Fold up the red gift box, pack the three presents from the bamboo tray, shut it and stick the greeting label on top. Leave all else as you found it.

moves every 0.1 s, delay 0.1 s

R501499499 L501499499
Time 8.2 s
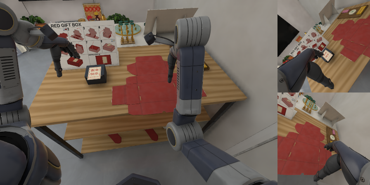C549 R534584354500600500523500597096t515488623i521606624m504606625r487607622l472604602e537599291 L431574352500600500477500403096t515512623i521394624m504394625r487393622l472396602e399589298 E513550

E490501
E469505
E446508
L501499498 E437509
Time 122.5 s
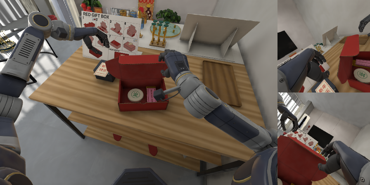C552 R526582352479572567489431571033t515523625i521570625m504570625r487571621l472573609e606599276 L457584383546588505437536431032t515477624i521430625m504429625r487429622l472427610e398577295 E497552

R527495510478492511500 L496499492484483493500
R529495511477493512500e514478492 L497500492482482494500
R530496512477493512500e506487498 L497501491481482494500
R530496513476492513500e504486504 L497504491482483493500
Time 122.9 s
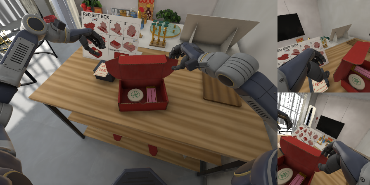C552 R539580357459585533489460591033t515523625i521570625m504570625r487571621l472573609e617583271 L454583380556583496465519408032t515477624i521430625m504429625r487429622l472427610e392575290 E497552

R529496514475491513500 L498508490484484494500
R527498515477491512500 L499511491489489496500
R524502519480493510500 L499512493494494498500
R516510528486495507500 L499508496e498501497
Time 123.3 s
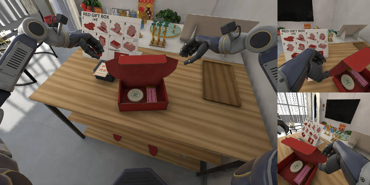C552 R549579361443582501483487598033t515523625i521570625m504570625r487571621l472573609e617579275 L454586376563577492484502401032t515477624i521430625m504429625r487429622l472427610e389576287 E497552

R507518537492497504500
R502520536 L500500499500500500500
R500517530e486498521
R499510517500501500500e492498512 L500499498
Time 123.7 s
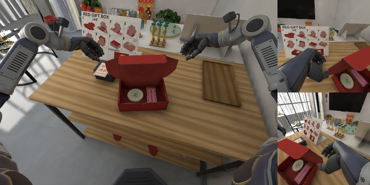C552 R554586376437577485478500597033t515523625i521570625m504570625r487571621l472573609e610577289 L454589375564577491487500401032t515477624i521430625m504429625r487429622l472427610e389576285 E497552

hold
R500500499
hold
L500500499
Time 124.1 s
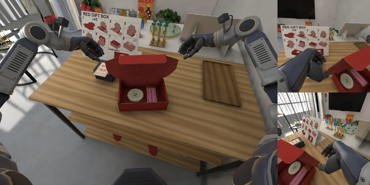C552 R554588380437577486478500598033t515523625i521570625m504570625r487571621l472573609e609577290 L454588375564577492487500401032t515477624i521430625m504429625r487429622l472427610e389576285 E497552

R495505499 L504505499
R490511498 L509511499
R486516497 L514516498
R484519496 L516519497
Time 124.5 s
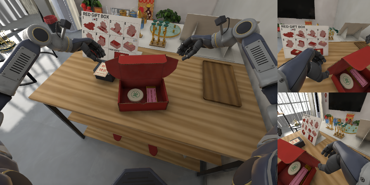C552 R551591379437577486478500598033t515523625i521570625m504570625r487571621l472573609e608580290 L456591375564577492487500401032t515477624i521430625m504429625r487429622l472427610e390579285 E497552

R483519497 L517519498
R485518497t500505500i500497500m500497500r500497500l500497500 L515518498t500498501i500504500m500503500r500503500l500503500e505507502
R489512497t500506500i500495500m500495500r500495500l500495500 L510512498t500496501i500505500m500505500r500505500l500504500
R494506498501500500500t500506500i500495500m500495500l500495500 L505506498i500505500m500505500r500505500l500505500
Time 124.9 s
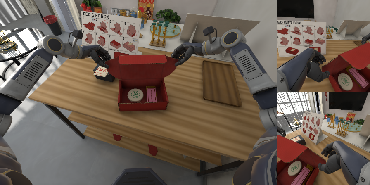C552 R545599379437577486478500598032t515523625i521570625m504570625r487570621l472572609e607584289 L463599375564577491486500401031t515477624i521430625m504430625r487430622l472428610e391582286 E497552

Rt500506500i500495500m500495500r500495500l500495500 Lt500495500i500505500m500505500r500505500l500505500
Rt500505500i500495500m500495500r500495500l500495500 Lt500494500i500505500m500505500r500505500l500506500
Rt500505500i500495500m500495500r500495500l500494500 Lt500494500i500505500m500505500r500505500l500506500
Rt500505500i500495500m500495500r500495500l500494500 Lt500494500i500506500m500505500r500505500l500506500
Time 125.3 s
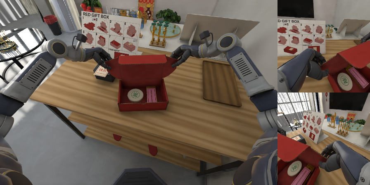C552 R543601378437577486478500598016t515532625i521563626m504562625r487563621l472565609e606585289 L464601375564577491486500401017t515470625i521438626m504437625r487437622l472435610e392583286 E497552

Rt500505500i500495500m500495500r500495500l500494500 Lt500494500i500506500m500505500r500505500l500506500
Rt500506500i500494500m500495500r500495500l500494500 L500499499500499500500t500494500i500506500m500505500r500505500l500506500
R500499498500501500500t500506500i500494500m500495500r500495500l500494500 Lt500494500i500506500m500505500r500505500l500506500
R500499498500503500500t500500499i500494500m500495500r500495500l500495500 L500499498500497500500t500494500i500506500m500505500r500505500l500505500
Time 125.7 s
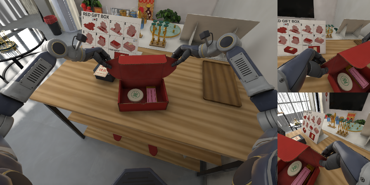C552 R543601378437577486478500598006t515536625i521557626m504557626r487558622l472558609e606585289 L464601375564577492487500401006t515464625i521444626m504443626r487443622l472442610e392583286 E497552

R500500495500509500500t500503499i500497500m500499500r500494500l501495500e507499491 L500500494500490500500i500501500m500505500r500505500
R499500490500516500500t501509497i499497498m500500499r500495500 L501500490500483500500t500493498i500504498m500501499r500506500l500504499
R498499487500522500500t501515495i499496497m500499498 L503500487500479500500t500488495i500507496m500501498
R497500486500524500500t502517494i499494497m500497498r501497499 L504501486500476500500t501483493i500508496m500502498r500503499
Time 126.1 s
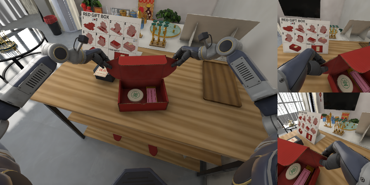C552 R543601377436577495492500600001t515538625i521553626m504554625r487552622l472552610e609585284 L464601373564577501501500400000t515462626i521447626m504447626r487448622l472447610e389582282 E497552

R496500487500525500500r501495498 L506501487500475500500r501503498l500501500
R494500487500525501500t502514495 L507500488500475500500t502485494r501504498
R492500488500525501500 L509500489500475499500e512506513
R491500488499525500500 L510500489500475499500r501504498
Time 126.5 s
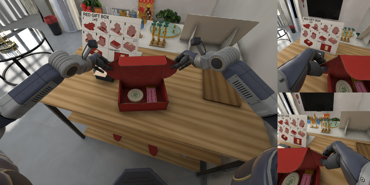C552 R542601372440577522533499594000t515540624i521554625m504554625r487552622l473551610e612588278 L465601369558577527542500409000t515460624i522447626m504446625r487448622l472449609e389584282 E497552

R490500489499525500500e488506516 L511500490500476499500
R489500490500524501500t502511496m500498499r501496498e484505521 L512500491500476500500t501489496i499507497m500502499
R489500491500520501500t500504499i500497499m500499500r500499500e483504522 L512499491500480500500t500496499i499503499m500501500r500501500
R488500492500515500500t500499500i500501500m500501500r500501500l500501500 L513499492500485500500t500501500i500499500m500499500r500499501l500499500
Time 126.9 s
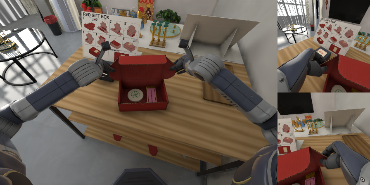C552 R540601369449577540562500579000t515541624i521555626m504554625r487551622l473551610e608590283 L468601366547576544568501427000t516460624i522446626m504447625r488449621l472449609e396586289 E497552

R486500493500512500500t500498500i500501500m500502500r500503501l500502500 L514500494499488500500t500502500i500499500m500498500r500497501l500498500
R484500493500510500500t499500500i500499500m500501500r500501500l500501500 L515500495499489500500t500501500i500502500m500499500r500499500l500499500
R483500494499509500500t500499500i500499499m500501500r500502500l500501500 L517500496500491500500t500501500i500501499m500499500r500498500l500498500e525497519
R483501496499508500500t500496500i500501499m500504500r500505500l500505500 L517500497500492500500t500505500i500497499m500495500r500494500l499494500e524496517
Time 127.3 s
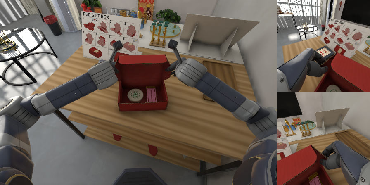C552 R535600367458576550576499565003t515539624i521559626m504555625r487553622l473553609e601591291 L473600364537576553582500443003t515461624i522442627m504445625r488447622l472448609e406586298 E497552

R488501498499505499500t500495500 L512501498499495500500t499505500i500495499r500492500l500490500
R493501498499502499500t499495500i500499498 Lt499505500i500499498l501493500
Rt500498500l500501500 Li499501498l500494500
R498501499i500497498 L501500499t500501500i499503498
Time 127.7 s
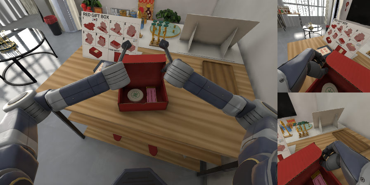C552 R531601366463576553582500558011t515534624i521563626m504559625r487557622l473557609e595591297 L477601363532576556586500450013t515466624i522436626m504441625r488440622l473440609e413585302 E497552

Rt500501500i500496499 Li499504499
Rt500497500i500499499m500504500r500507500l500507500 Lt500504500i500500499m500495501r500495499l500495500
R501500500499496500500t500488500i500509499m500513500r500516499l500515500 L498500500500503500500t500512500i500491499m500487501r500488499l500489500
R504500502499493500500t500486500i499513499m500514501l500517500 L495500501500507500500t500513500i500488498m500486500r500488500l500488500
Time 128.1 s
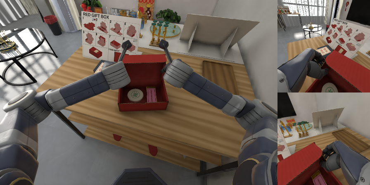C552 R531601366462576552580500559018t515531624i521565625m504563625r487564622l473564610e596591296 L477601363533576555585500448021t515471624i521434625m504435626r487435621l472433609e412585302 E497552

R507500503500490500500i499513499r500511499e516499486 L492500501500510500500i500488499r500490500l500490500
R509500503500488500500i500509499m500505500l500507500e518498483 L490500501500511500500i500492500
R510500503500488499500i500503500m500502500e517499482 L489499502500512500500i500497501
R510500503500488500500i501498501e516499481 L489499503500512500500i500502501
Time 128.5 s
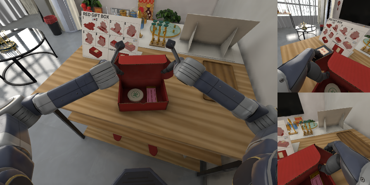C552 R535601367454577545570500572041t514520624i521579624m504574625r487575621l473577610e603590289 L474601364542577549576500435042t515480624i521421624m504425625r487425621l472423609e403586296 E497552

R511500503500487500500i500496502 L488499503500512500500i500504501
R512498503500488500500 L488498501500512500500i500504501
R515489499500491500500 L484490497500510500500e479494482
R519480494500493500500i500499500 L481480492500508500500e479489483
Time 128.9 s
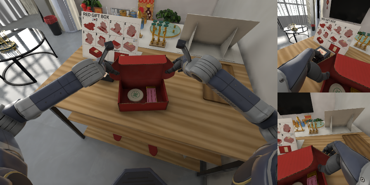C552 R540599368447577536556500583040t514520624i521575626m504574625r487575621l473577610e610589281 L468599365549577541564500423040t515481624i521425625m504425625r487425621l472423609e394585288 E497552

R521473493500491499500 L480473491500509501500e480486483
R519472496500487497500t501496500i500503500m500503500r500503500l500503500 L481472494500513503500t500504500i500497500m500497500r500496500l500496500e481483484
R511480507500479494500t501495500i500505500m500505500r500505500l500505500 L488481506499521505500t500505500i500495500m500496500r500495500e486482490
R502491519499471492500m500504500 L495491519498529507500r500496500l500496500
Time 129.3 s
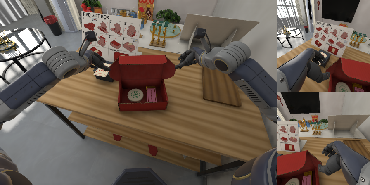C552 R547589368444580524538498593045t515517624i521577626m504577625r487577621l473580610e616580278 L461589364553579529546502411045t515483624i521423625m504423625r487422621l472420609e386578282 E497552

R497496526499466492500 L499495526499533509500t500502500
R496496526500465492500t500499500 L501496527499535509500
R496496525501465491500 L502496526499535509500
R495496523501465491500 L502496525500534508500
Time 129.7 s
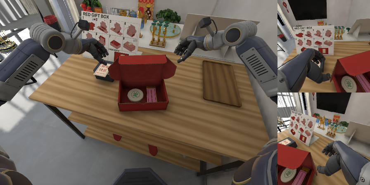C552 R546588378450587495487498599049t515515624i521579626m504579625r487580621l473582610e610574290 L461587374550587500496502400049t515485624i521421625m504421625r487421621l472418609e390571288 E497552

R494496520501470492500 L503497521500530507500
R495497516501476494500 L503498516500524506500
R498498508501486496500 L502498508501515504500e516490516
hold
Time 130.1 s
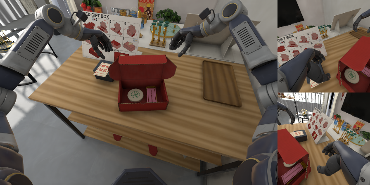C552 R545587384462590480452500588049t515515624i521579626m504579625r487580621l473582610e600567302 L462587380539590483461500408049t515485624i521421625m504421625r487421621l472418609e399567298 E497552

hold
R500499498
hold
hold
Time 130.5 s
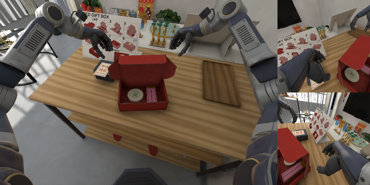C552 R545587385463591480452500588049t515515624i521579626m504579625r487580621l473582610e600567303 L462586381539591484460500408049t515485624i521421625m504421625r487421621l472418609e399566299 E497552

R499500500
R499500499 L500500499
R499500499
Re499496502
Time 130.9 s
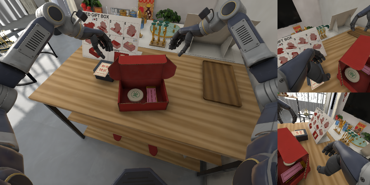C552 R545587385463591480452500588049t515515624i521579626m504579625r487580621l473582610e600567303 L462587381539591484461500408049t515485624i521421625m504421625r487421621l472418609e399567299 E497552

hold
R501499499500500500500
R498503498 L501504498
R495511496 L505511497
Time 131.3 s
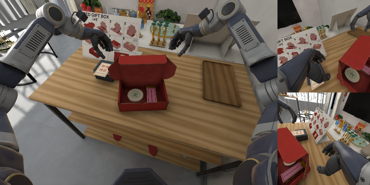C552 R545587385463591480452500588049t515515624i521579626m504579625r487580621l473582610e600567303 L462587381539591484461500408049t515485624i521421625m504421625r487421621l472418609e399567299 E497552

R492519494 L508519495
R490524493 L511524494
R489524491 L511524492
R489519487 L512519489
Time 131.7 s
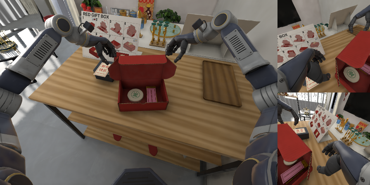C552 R541596383463591480452500588049t515515624i521579626m504579625r487580621l473582610e600572301 L466596379539591483460500408049t515485624i521421625m504421625r487421621l472418609e399572298 E497552

R489511483502500500500 L512512485501500500500e496508494
R488505480504500500500e509509488 L514504481504500500500e493506491
R487501478506500501500e510509486 L515501480506500500500e492507490
R485501478508500501500e509512485 L517501480508500500500
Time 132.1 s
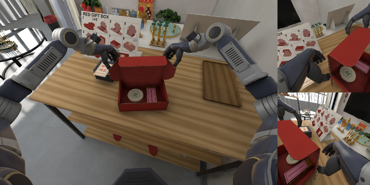C552 R536601376463591484452496588050t514515624i521579626m504579625r487580621l473582610e603578296 L471601373539591487461504408049t514485624i521421625m504421625r487421621l472418609e397576294 E497552

R485502479511500501500 L516503480511500501500
R488504480514500501500 L513504481514500501500t502500500
R492506480517500501500 L509506481517500500500
R496508479519500501500 L505508480519500500500t503499500
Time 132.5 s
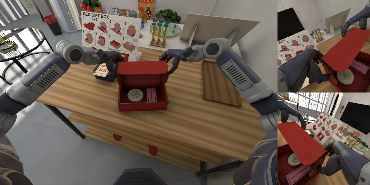C552 R531602368462592501453479586050t513514624i521579626m504579625r487580621l473582610e607584288 L477602366537593504460520410050t513486624i521421625m504421625r487421621l472418609e393581289 E497552

R499510479519500501500t503500501e503531462 L502509480520500501500
R500511481520500501500e499532460 L501510480520500501500
R500512482520500501500t504500501 L501512481520500501500t503499500
R500514483520500501500t503501500i501499500 L501514483520500501500i501501500
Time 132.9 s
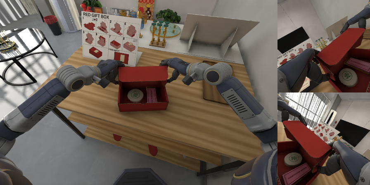C552 R530607360461586532453451574051t514514625i521580626m504579625r487580621l473582610e608602267 L478607358536586535460548422049t514485624i521420625m504421625r487421621l472418609e391598271 E497552

R500515484520499501500t503501500i501498500 L501516485520500501500i501502500
R500516485520499501500 L501517486520500501500t503500501
R499515487518500501500e493511464 L501517487519500501500
R499514489516500501500e498503473 L501515489516500501500
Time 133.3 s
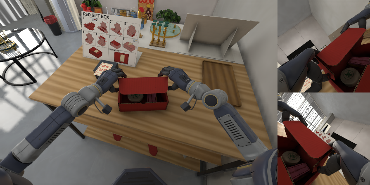C552 R530613355459572556454431556050t515514625i521579626m504579625r487580621l473582610e602612248 L478612353535572559459569440049t515485625i521421625m504421625r487421621l472418609e398613252 E497552

R500511493512500500500e497502481 L501512493511500501500
R501506497t503501499e497502491 L501506496505500500500t502500500
Re499500498 L500503499
Rt502502499i499498499 Li500502500
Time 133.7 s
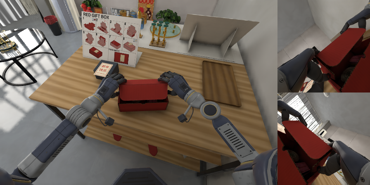C552 R531616354459566563454425548050t516514624i522579626m504579625r487580621l473582610e601613243 L479615351535566567459575448049t515485625i521421625m504421625r487421621l472418609e401617245 E497552

hold
L500501499500500500500t502504500i499497500m500495501r500496500l500496500
L499500499501500500500t502511499i499491499m500490500r500491500l500491500
L499500498502501499500t502512499i499489499r500491500
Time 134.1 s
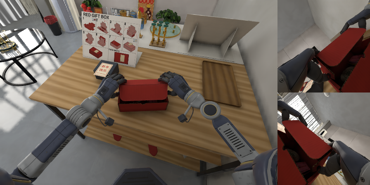C552 R531616354459566563454426548050t516514624i521579625m504579625r487580621l473582610e601613243 L479616351535566567459575448053t515487625i521419626m504419626r487419621l472416609e401616245 E497552

Ri500498500 L498499498502501498500t502511499i500493500
Rt501502501 L497498497502500498500
R502499499 L497501497502500499500t501505500i501501501
R505497499t501497501i500502501m500505500r500504500l500504500 L499504498502501499500
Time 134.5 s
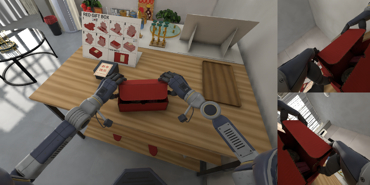C552 R531616354459566563454426548049t516515624i521580625m504579625r487580621l473582610e601613243 L478615351538562569461578451070t516496624i521411625m504412625r487411621l473410609e400616243 E497552

R511492499t501490500i500508501m500510500r500509500l500509499 L500507499t500504500i500501500
R515485500t501488500i501509501m500509500e510491499 L500509501
R514473500498501500500t500491500i500506500e526475508
R507464499496502501500t499497500e530469514 Lt500507500
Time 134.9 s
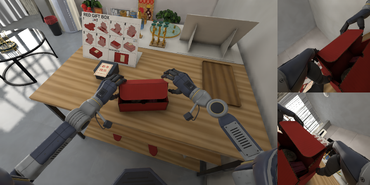C552 R536609354460567562454426550069t516504625i521588626m504588625r487588621l472591609e607608244 L478616351539561569461578452066t516492624i521411625m504412625r487411621l473411609e399615244 E497552

R498471497494504501500t499501500 Lt500508500i500501500
R492484496491507501500 Lt500509500
R492490496489508501500 Lt500510500
R492492496487509501500
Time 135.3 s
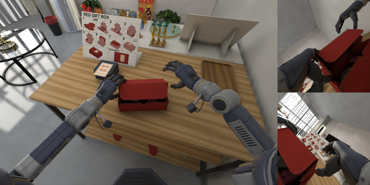C552 R534600352464574557460433562069t516505625i521588626m504588625r487588621l472591609e605609249 L478616351539562569461578452065t516492625i521411625m504412625r487411621l473411609e399615244 E497552

R487493494483512501500 Lt500511499i500501500
R483494492478516501500 L500507502t500512499
R482493492476518501500e492489562
R480493492476517501500e496475569 Lt500513499i501501500
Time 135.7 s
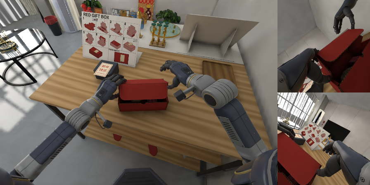C552 R530598349472586541474451583069t511504624i521588626m504588625r487588621l472591609e598614261 L478616351539562569461578452065t515492625i521412625m504412625r487411621l473411609e399615244 E497552

R479494492478515501500e490472566
R478497494482513501500e484475556 Lt500514498
R475503496489508500500
R474508498495504500500 Lt500515498
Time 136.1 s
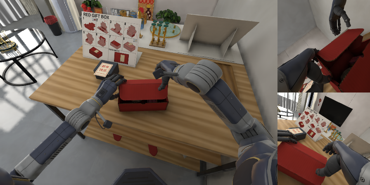C552 R520597346476595520494478597068t515505625i521588626m504588625r487588621l472591609e594604288 L478616350539562569461578452065t515492624i522412625m504412625r487411621l473411609e399615243 E497552

R477510499498501500500 Lt500515499
R482507500 Lt500515499i499501501
R490504500
hold
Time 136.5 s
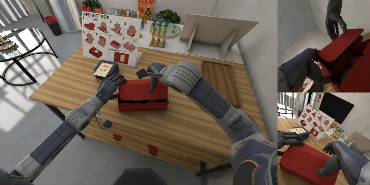C552 R511600345477596518496481598068t515505625i521588626m504588625r487588621l472591609e587602295 L478616350539561569461579452066t515493624i521412626m504412625r487411621l473411609e399615243 E497552

Lt501508500i500501500m500501500r500504500l500503500
Lt501497500i500503499m500502500r500506500l500504500
Lt501490500i500507500m501504500l500503500
Lt501489500i500507500l499500499
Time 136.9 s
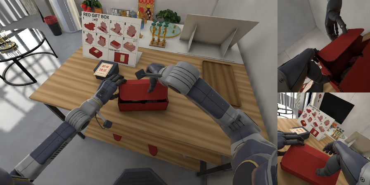C552 R511600345477596518495481598068t515505625i521588626m504588625r487588621l472591609e586603295 L478616350539562568461578452062t515490624i521413625m504413625r487415621l474416611e399615243 E497552

R501499500 Lt501496500i500504500m500502500l499498498
Lt501496500i500507500m500505500r500506500l499503498
Lt501500500i500506500
Lt501501500i500505500m500503500
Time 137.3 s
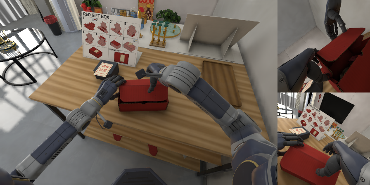C552 R511600345477596518495481598068t515505625i521588626m504588625r487588621l472591609e587602295 L478617351539562569461578452053t515485625i521415625m504417625r487420621l473419610e400615243 E497552

Lt501502500i500504500
Lt501503500i500503500
R500503499
R498507499 Lm500499500
R497511500 Lt501503500
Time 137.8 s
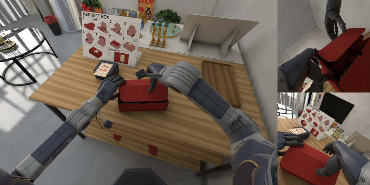C552 R511601345477596518495481598068t515505625i521588626m504588625r487588621l472591609e587603295 L478617351539561569461578452053t515486624i521416625m504419625r487423621l473421609e400615243 E497552

R496514500500501500500e500505495
R497515502503501500500 Lt501504500i500502500
R498514503507500500500
R499512505509500501500
